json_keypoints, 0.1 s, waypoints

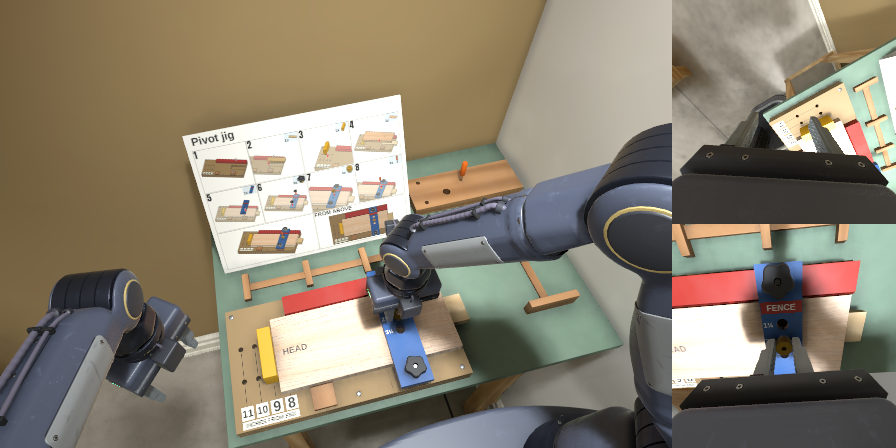R 369 28 943, 0 1 -100, 2 -100 -1, 23. L 329 393 1040, 0 0 -100, 81 -59 0, 73. Base. Camera 81 177 1673, 57 -10 -82, -23 -97 -4
{"right": {"points": [368.6, 26.8, 1063.3, 368.6, 49.0, 943.5, 369.2, 6.3, 943.2]}, "left": {"points": [329.4, 393.7, 1160.1, 367.0, 366.2, 1040.2, 291.8, 420.5, 1040.1]}, "base": [0.0, 0.0, 0.000]}

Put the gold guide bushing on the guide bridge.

{"right": {"points": [368.2, 29.6, 1061.3, 369.3, 39.6, 941.3, 369.4, 19.6, 941.3]}, "left": {"points": [329.7, 393.7, 1160.1, 367.2, 366.1, 1040.1, 292.1, 420.4, 1040.0]}, "base": [0.3, 0.1, 0.000]}
